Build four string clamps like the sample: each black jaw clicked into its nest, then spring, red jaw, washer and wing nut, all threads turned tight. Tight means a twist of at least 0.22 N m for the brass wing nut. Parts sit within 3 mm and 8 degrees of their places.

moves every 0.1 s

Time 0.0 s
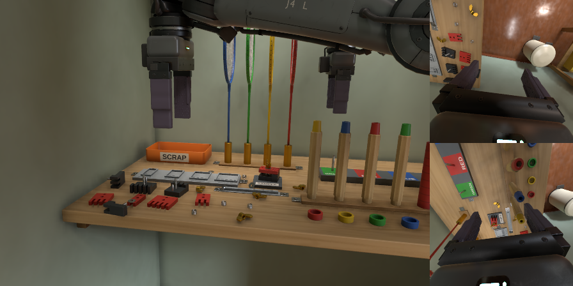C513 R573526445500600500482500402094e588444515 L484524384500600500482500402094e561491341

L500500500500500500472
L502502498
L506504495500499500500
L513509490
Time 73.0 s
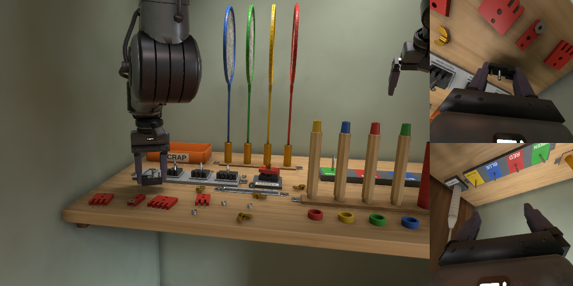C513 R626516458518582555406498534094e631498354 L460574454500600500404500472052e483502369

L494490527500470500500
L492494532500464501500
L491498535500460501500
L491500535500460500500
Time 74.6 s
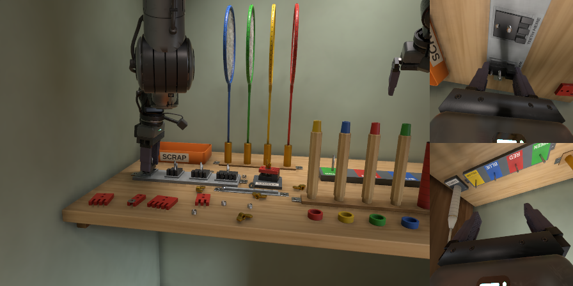C513 R626517458518582554406498534094e631498354 L453574482489599508481506402052e479500393

L500503502
L500503501
L502502497
L503501495499500499500
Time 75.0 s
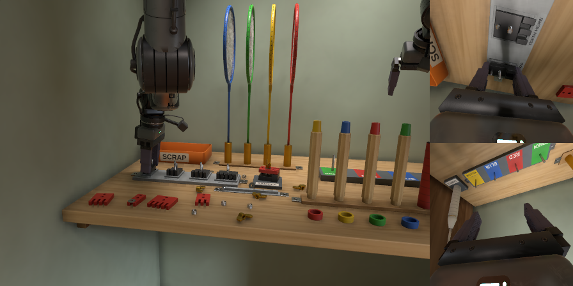C513 R626516458518582555406498534094e631498354 L453575482489599508482506402052e480500393

L501502497495500494500
L500504499492500489500
L500505499494500492500
L500506499
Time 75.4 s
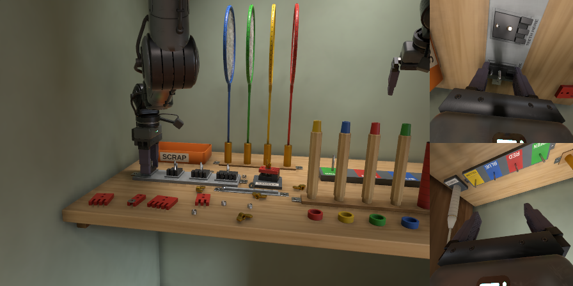C513 R626516458518582555406498534094e631498354 L453576482500600501482501402052e481499399

L500508499
L500510498500500500500
L501512498
L501513497
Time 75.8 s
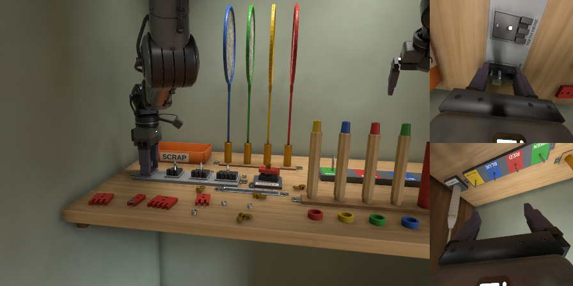C513 R626516458518582555406498534094e631498354 L453577482500600500482500402052e481499400

hold
L501512497
L500508498
L500503499
L500500499
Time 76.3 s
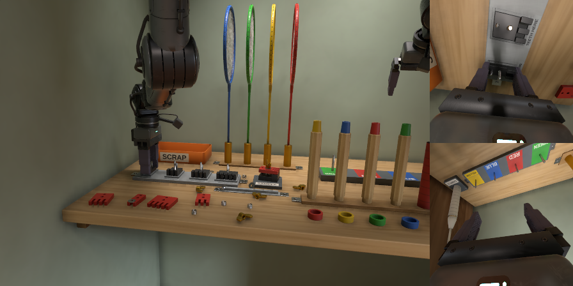C513 R626517458518582555406498534094e631498354 L453577482500600500482500402052e481499400

L500498500500500500500
hold
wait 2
L500500500
hold
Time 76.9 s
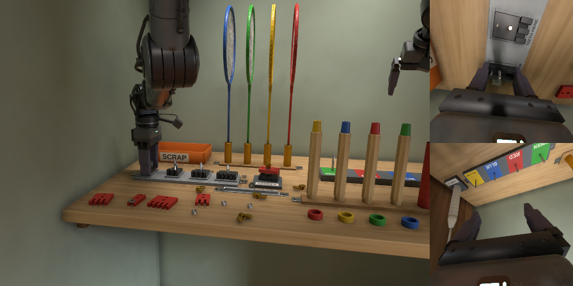C513 R626516458518582555406498534094e631498354 L453577482500600500482500402052e481499400

hold
hold
L500500500500500500510
L500500500500500500509
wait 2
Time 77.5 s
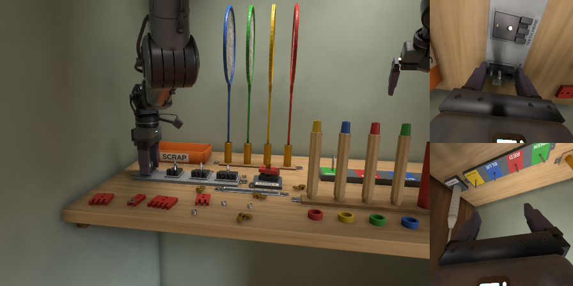C513 R626516458518582555406498534094e631498354 L453577482500600500482500402061e481499400

L500497500
L500490500
L501483499500501500500
L503476500501504500500
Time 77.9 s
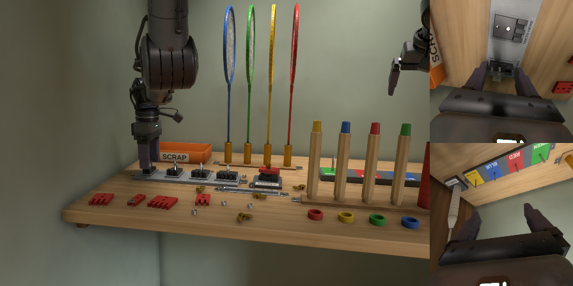C513 R626516458518582555406498534094e631498354 L453571482500600500480501402061e480499398

L510474500501511500460
L520480500502521500500
L530488500503531500500
L538496499504539501500
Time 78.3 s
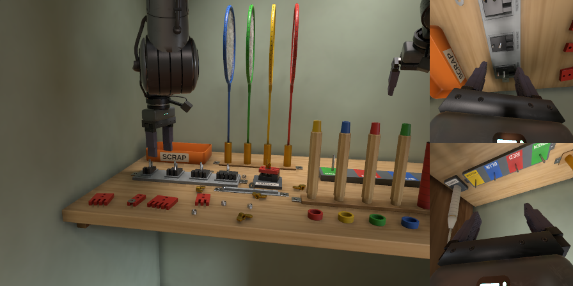C513 R626516458518582554406498534094e631498354 L464563482501600504445504417054e481501392

L542501500505544501500
L544503499505546500500
L545503499505546500500
L544503499505546500500
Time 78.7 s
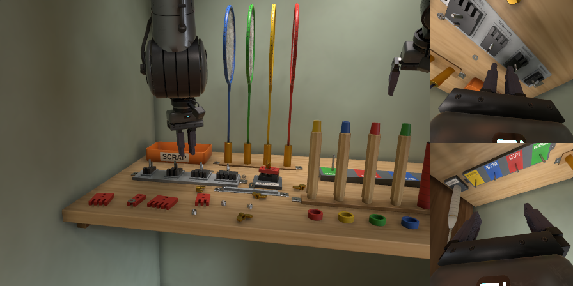C513 R626516458518582554406498534094e631498354 L483564482505599510404507473021e485501386

L544503499505546500500
L545502499505546500500
L545502499505546500500
L544502499504546500500
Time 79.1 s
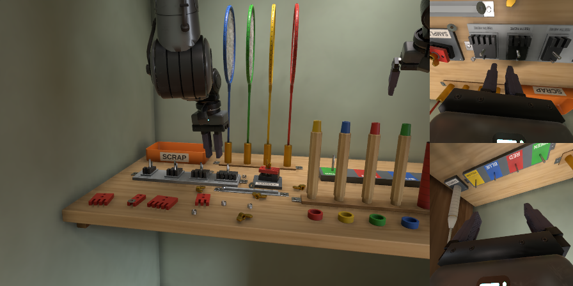C513 R626516458518582554406498534094e631498354 L503565481512599512410506544021e488501386

L544503498504545500500
L543504498505543499500
L537506498504539500500
L528508498503530500500
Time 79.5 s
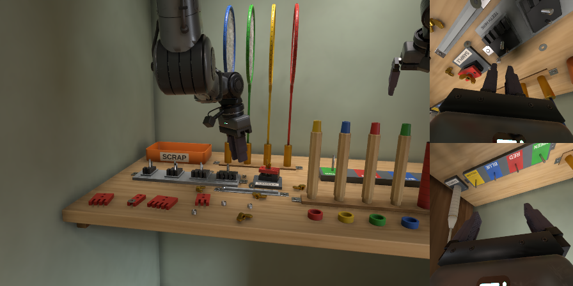C513 R626516458518582554406498534094e631498354 L520567480518598509449502586021e488501391

L518509499502520500500
L510509499501510499500
L503507500500503499500
L500504500500501500500
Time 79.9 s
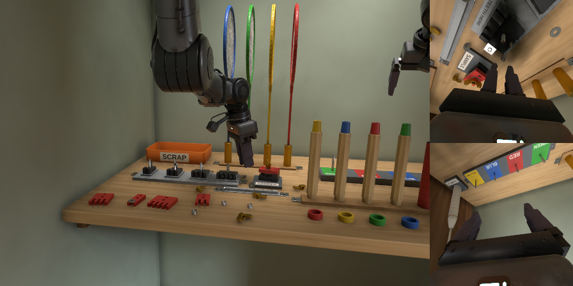C513 R626516458518582555406498534094e631498354 L525571480520598507467500594021e487500395

hold
hold
L500502500500501502506
L501504500499503504500
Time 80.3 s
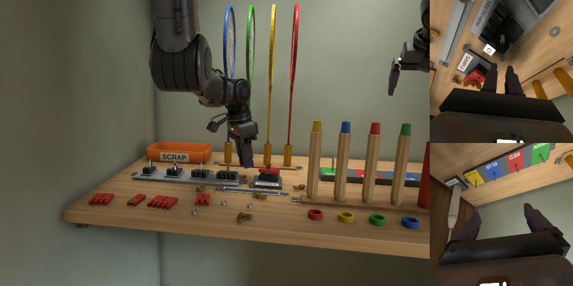C513 R626516458518582554406498534094e631498354 L525572480518598506469499595021e487500395

L501507500498505506500
L501509501498507509500
L500511500497508510500
L500511500497508509500
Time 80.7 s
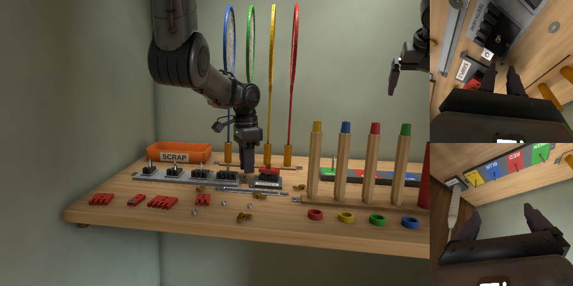C513 R626516458518582555406498534094e631498354 L525576480505600501479500598027e485498402

L500511500499506506500
L499511500499503504500
L499509499
L501505500
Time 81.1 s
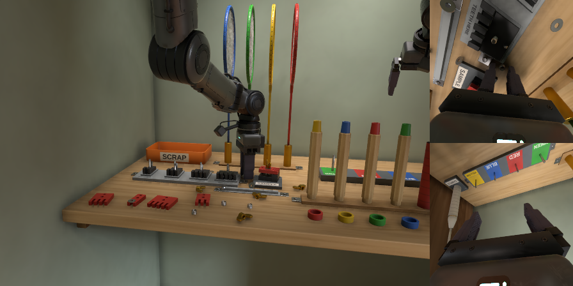C513 R626516458518582555406498534094e631498354 L525580480500600500484500599027e485496407

L500503500
L500501500501500500473
hold
hold
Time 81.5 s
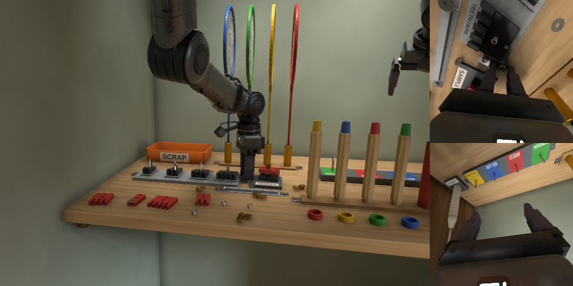C513 R626516458518582555406498534094e631498354 L525581480500600500483500599027e484496407

hold
hold
hold
L500499500
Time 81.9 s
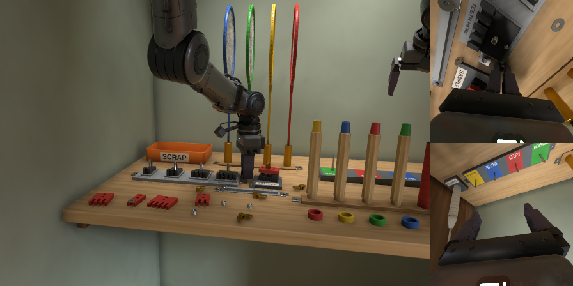C513 R626516458518582555406498534094e631498354 L525581480500600500483500599011e484496407

L500495500
L500490498499498500500
L500486493499492500500
L499483487500486500500
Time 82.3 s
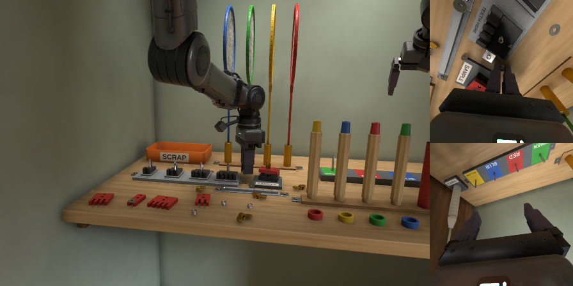C513 R626516458518582555406498534094e631498354 L525576478500600500475500597011e485497404

L497483479500477500500
L494484476500469500500
L490487481500463500500
L486489489500460500500
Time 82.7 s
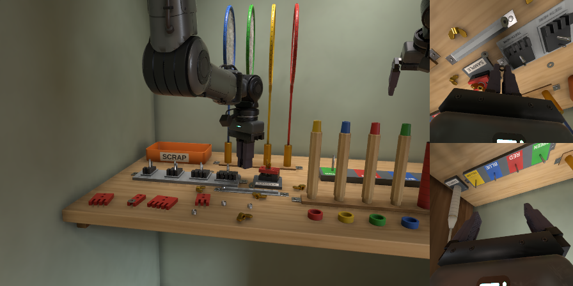C513 R626517458518582554406498534094e631498354 L522569469500600500432500573011e485501389

L481490499500460500500
L479492508500462500500
L481496512500469500500
L485498513500476501500
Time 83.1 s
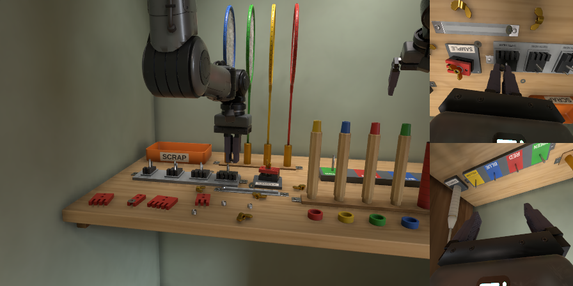C513 R626516458518582555406498534094e631498354 L513566472501600500404500528011e486502386

L490501509500485501500
L495503505500493500500
L498502502
hold
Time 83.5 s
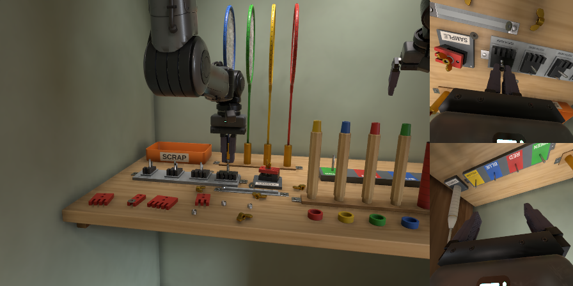C513 R626516458518582555406498534094e631498354 L511567474500600500402500518011e486501388

hold
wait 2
L500501499
L500503499
L500503499
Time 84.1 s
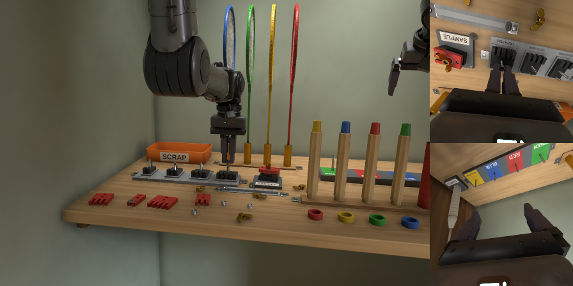C513 R626516458518582555406498534094e631498354 L511568474500600500402500518011e486501388

L500503500
L500503500
L500502500
hold
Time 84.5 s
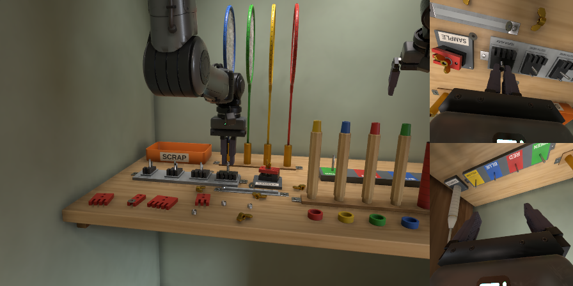C513 R626516458518582555406498534094e631498354 L511569474500600500402500518011e486501388

hold
L500506500
L500512500
L500514500
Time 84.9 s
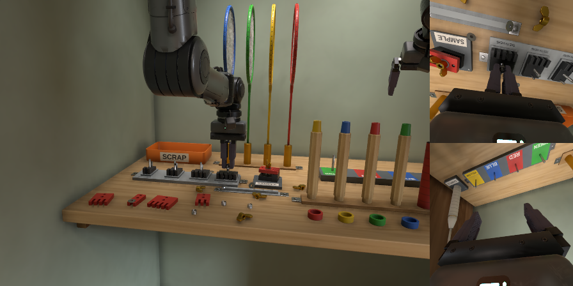C513 R626516458518582555406498534094e631498354 L511572474500600500402500518011e486501388

L500513500500500500510
L500507500500500500509
L500502500
hold
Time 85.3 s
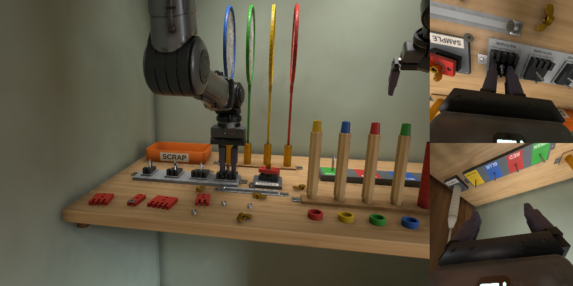C513 R626516458518582555406498534094e631498354 L511575474500600500402500518021e485501389

L500499500
L500494500
L500488499
L500481497
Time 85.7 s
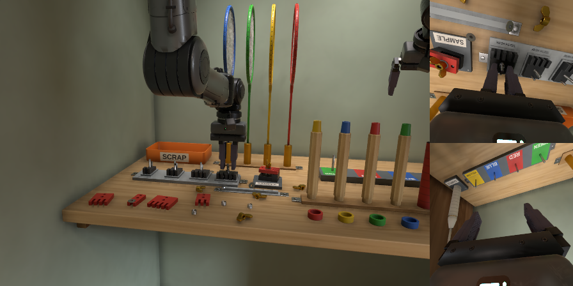C513 R626516458518582555406498534094e631498354 L511571474500600500402500518020e485501388

L499477492500500500507
L498481482
L498489471
L497500460
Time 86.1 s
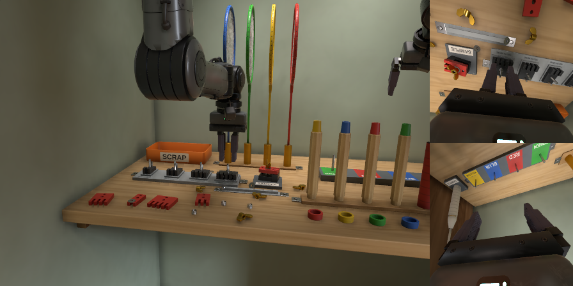C513 R626516458518582555406498534094e631498354 L510564464500600500402500518027e484502380

L496508453
L495512450
L495513450
L496512454
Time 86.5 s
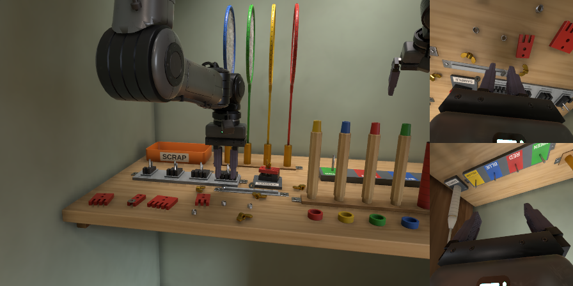C513 R626517458518582554406498534094e631498354 L508569442500600500402500518027e477501360

L497510461
L498507472
L498505483
L499502492
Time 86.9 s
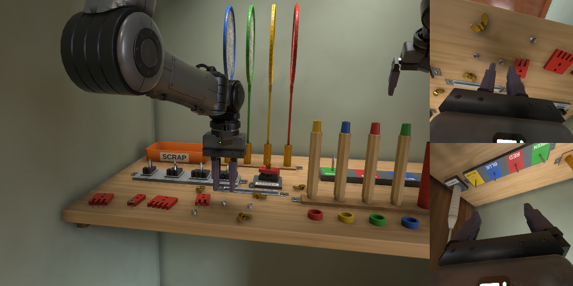C513 R626516458518582554406498534094e631498354 L507572431500600500402500518027e471497350

hold
hold
hold
L500503500
L500507500
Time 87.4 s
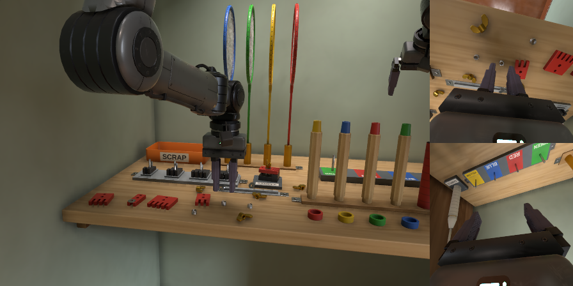C513 R626516458518582555406498534094e631498354 L507572431500600500402500518027e471497350

L500511501
L500514501
L500515501
L500513500
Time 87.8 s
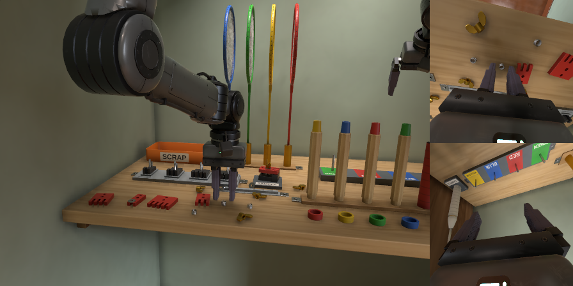C513 R626516458518582555406498534094e631498354 L507578431500600500402500518027e471498352

L500508500
L500505500
hold
hold
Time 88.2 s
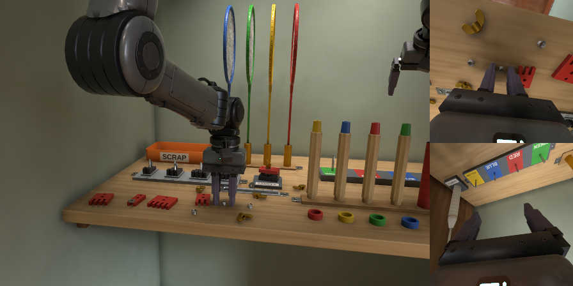C513 R626516458518582555406498534094e631498354 L507581431500600500402500518027e471498352

L500500500500500500473
hold
hold
hold
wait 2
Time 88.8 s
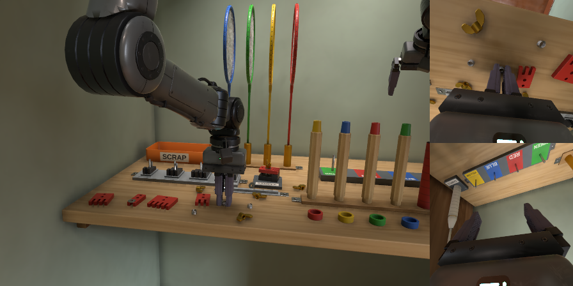C513 R626516458518582555406498534094e631498354 L507581431500600500402500518011e471498352

L500499500
L499494501
L498489503
L497484511
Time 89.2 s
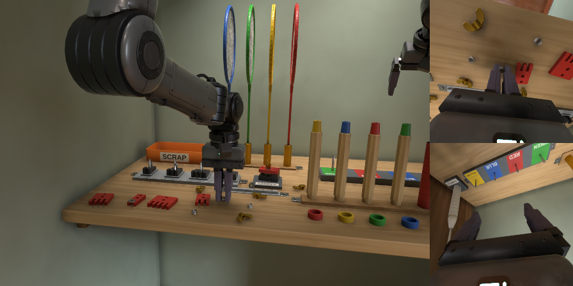C513 R626516458518582555406498534094e631498354 L506577432500600500402500518011e472498352

L494481520
L489482533
L486485542
L484488547
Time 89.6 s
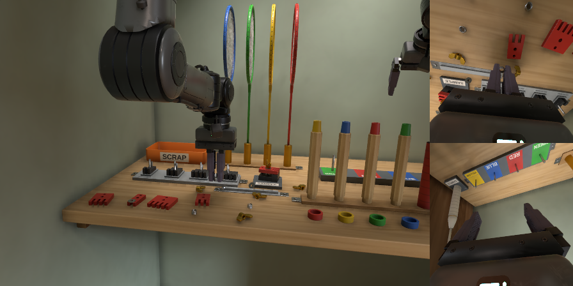C513 R626516458518582555406498534094e631498354 L502570448501600500402501518011e478500359

L484490549
L483490550
L484491548
L486495541
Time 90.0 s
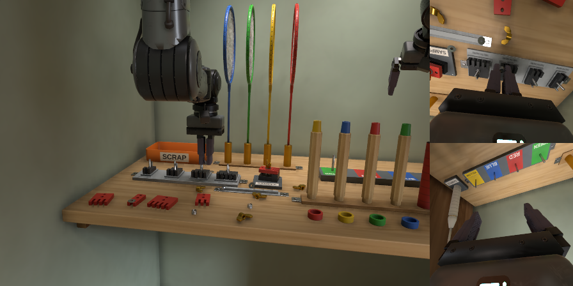C513 R626516458518582555406498534094e631498354 L494566469500600500402501518011e483502378

L489498531
L493501519
L497503509
L499502503
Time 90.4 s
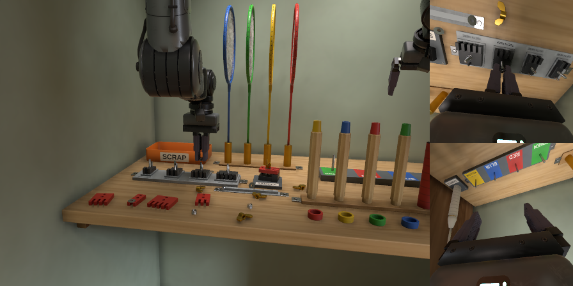C513 R626516458518582555406498534094e631498354 L492567477500600500402500518011e483501387

L499501500
hold
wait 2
L500501499
L500503499
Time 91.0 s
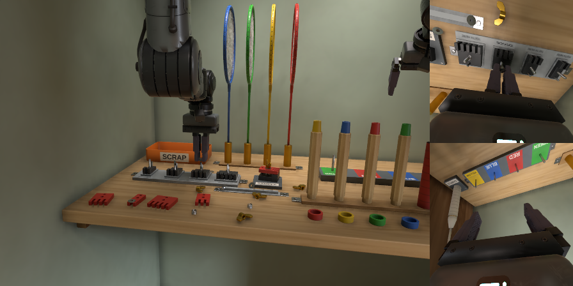C513 R626516458518582555406498534094e631498354 L492567476500600500402500518011e483501387

L500504500
L500503500
L500502500
L500502500
